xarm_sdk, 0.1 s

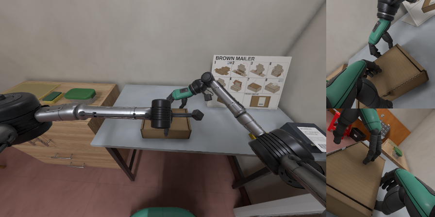R 589 -63 56, 1 21 -98, 2 98 21, 37, tips 15 21 125, 21 73 125, 4 73 125, -13 73 122, -28 75 109. L 460 -14 84, 6 -1 -100, -100 2 -6, 80, tips 15 0 124, 21 -93 126, 4 -96 125, -13 -94 121, -28 -95 107. Base. Head 0 34. Camera 157 0 469, 72 0 -69, 0 -100 0
right.set_servo_cartesian([589.5, -62.8, 55.5, 167.8, 0.3, 179.0])
right.set_gripper_position(326)
right.move_thumb(15.2, 21.1, 124.9)
right.move_index(20.7, 72.8, 125.3)
right.move_middle(3.6, 73.0, 125.2)
right.move_ring(-12.5, 73.2, 121.8)
right.move_little(-27.7, 75.1, 109.4)
left.set_servo_cartesian([460.4, -13.6, 83.8, -176.5, -0.4, -90.9])
left.set_gripper_position(711)
left.move_thumb(14.9, 0.4, 124.5)
left.move_index(21.2, -93.4, 125.5)
left.move_middle(4.0, -96.5, 125.2)
left.move_ring(-12.6, -94.3, 121.4)
left.move_little(-27.9, -94.7, 107.1)
base.move(0.0, 0.0, 0.0)
head.move(-0.1, 34.4)

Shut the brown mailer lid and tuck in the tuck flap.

right.set_servo_cartesian([589.8, -62.7, 55.3, 167.8, 0.3, 179.1])
right.set_gripper_position(322)
right.move_index(20.4, 71.9, 125.4)
right.move_middle(3.6, 72.5, 124.9)
right.move_ring(-12.6, 73.1, 121.8)
right.move_little(-27.6, 75.1, 109.3)
left.set_servo_cartesian([460.4, -13.6, 80.5, -177.0, -0.6, -90.9])
left.set_gripper_position(710)
left.move_thumb(14.9, 0.6, 124.5)
left.move_index(21.2, -93.7, 125.5)
left.move_middle(4.1, -95.7, 125.7)
left.move_ring(-12.6, -94.7, 121.3)
left.move_little(-27.8, -95.6, 107.2)
base.move(-0.1, 0.0, 0.0)
